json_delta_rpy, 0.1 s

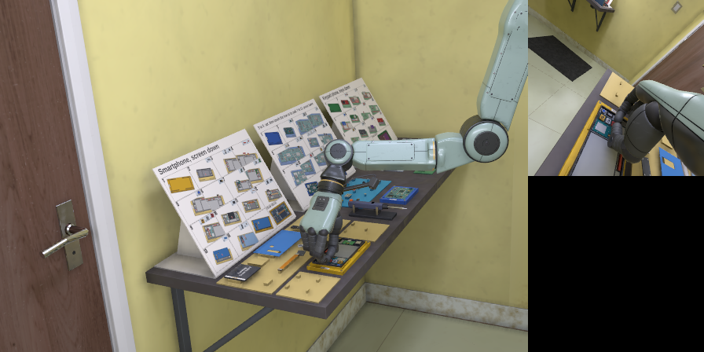R 483 290 12, 0 0 -100, 4 100 0, 0, tips 22 46 127, 25 66 129, 8 54 77, -14 51 68. Base. Camera -142 1501 649, 52 -80 -29, -85 -52 -9

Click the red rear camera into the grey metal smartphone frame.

{"arm": {"position": {"x": 0.8, "y": 0.4, "z": 1.3}}}
